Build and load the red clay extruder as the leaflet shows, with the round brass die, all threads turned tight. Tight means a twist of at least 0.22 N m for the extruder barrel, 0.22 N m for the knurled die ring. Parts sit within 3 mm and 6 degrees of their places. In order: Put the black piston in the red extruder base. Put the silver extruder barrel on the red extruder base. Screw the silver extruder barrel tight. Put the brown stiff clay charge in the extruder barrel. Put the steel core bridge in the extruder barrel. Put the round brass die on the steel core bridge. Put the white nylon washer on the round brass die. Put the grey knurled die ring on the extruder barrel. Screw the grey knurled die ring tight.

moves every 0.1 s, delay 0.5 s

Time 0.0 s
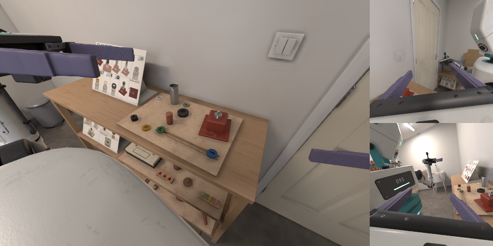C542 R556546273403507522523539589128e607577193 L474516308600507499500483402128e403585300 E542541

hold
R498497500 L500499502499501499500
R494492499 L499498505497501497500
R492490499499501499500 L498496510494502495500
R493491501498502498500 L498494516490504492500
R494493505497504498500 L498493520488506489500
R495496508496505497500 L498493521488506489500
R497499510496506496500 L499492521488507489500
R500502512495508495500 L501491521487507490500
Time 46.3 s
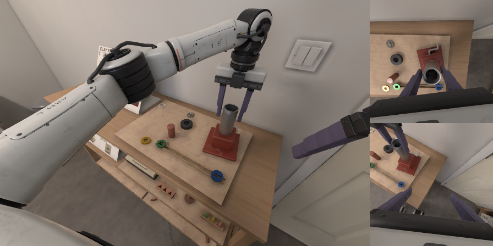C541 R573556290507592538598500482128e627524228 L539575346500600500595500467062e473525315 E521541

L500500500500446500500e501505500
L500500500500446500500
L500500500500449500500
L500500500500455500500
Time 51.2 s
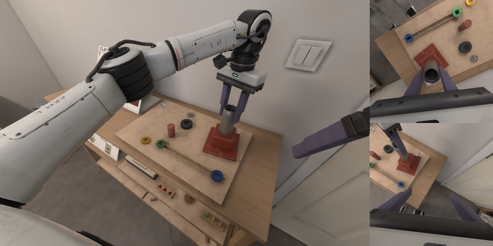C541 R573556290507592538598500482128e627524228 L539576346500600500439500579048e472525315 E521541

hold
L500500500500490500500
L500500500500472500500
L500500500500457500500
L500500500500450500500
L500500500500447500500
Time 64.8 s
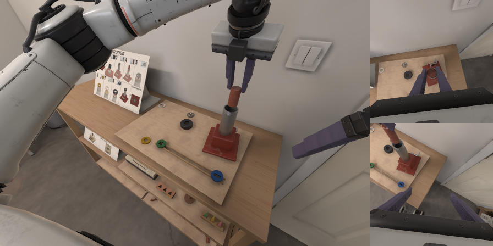C541 R573556290507592538598500482128e627524228 L540547347523591535584500445031e454511317 E521541

L500518500
L500517500
L500514500
L500509500
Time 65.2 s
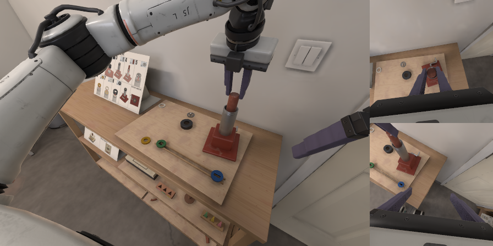C541 R573556290507592538598500482128e627524228 L540554347523591535584500445031e453513318 E521541

L500505500
hold
hold
hold
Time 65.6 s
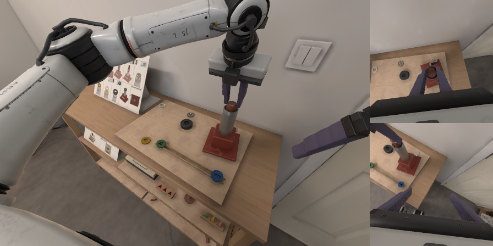C541 R573556290507592538598500482128e627524228 L540562347523591535584500445031e452517319 E521541

L500499500500500500510
hold
hold
hold
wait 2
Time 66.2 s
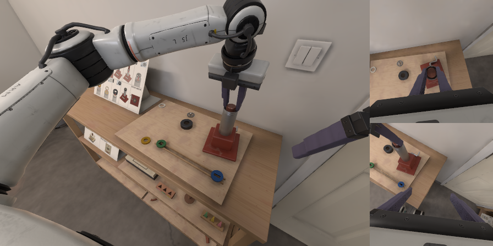C541 R573556290507592538598500482128e627524228 L540564348523591535584500445031e451519320 E521541

L497496504
L493490509
L488481518
L484475525
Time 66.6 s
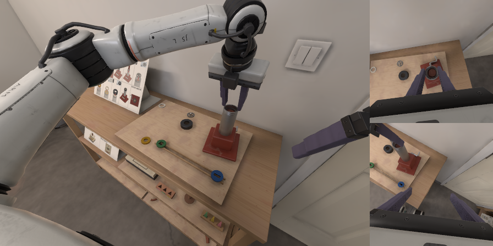C541 R573556290507592538598500482128e627524228 L540564348523591535584500445041e451519320 E521541

L482477528501500499500
L481486529501500499497
L481497529501499500497
L483508528
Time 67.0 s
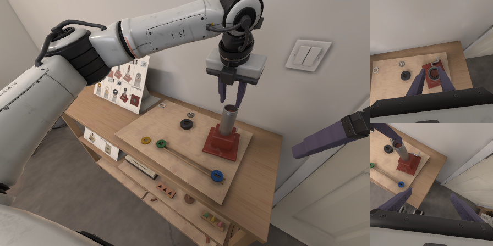C541 R573556290507592538598500482128e627524228 L538561350523591535584500445041e450518320 E521541

L484521527501500500500
L484531525
L484537525501500499496
L484541524501500499493
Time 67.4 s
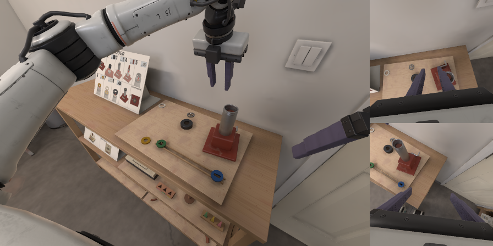C541 R573556290507592538598500482128e627524228 L531553361524590536584500445041e446515319 E521541

L484542524
L485542524
L485542524501500500500
L485540524501500499497
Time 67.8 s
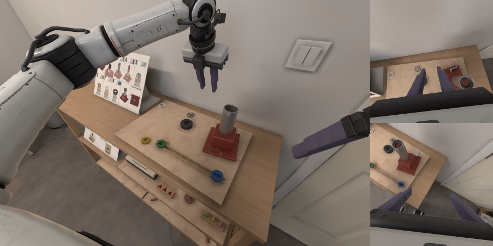C541 R573556290507592538598500482128e627524228 L523561373523590536584500445038e441521321 E521541

L486536522501500499500
L487532519
L491523514
L494513508501500500500
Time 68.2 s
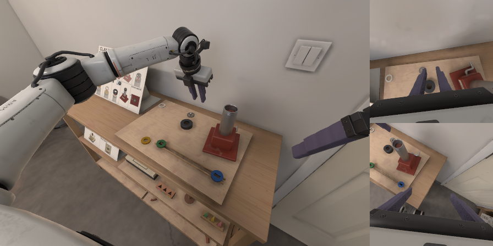C541 R573556290507592538598500482128e627524228 L516579384524590537584500445031e436531322 E521541

L498505503
L499501501
hold
hold
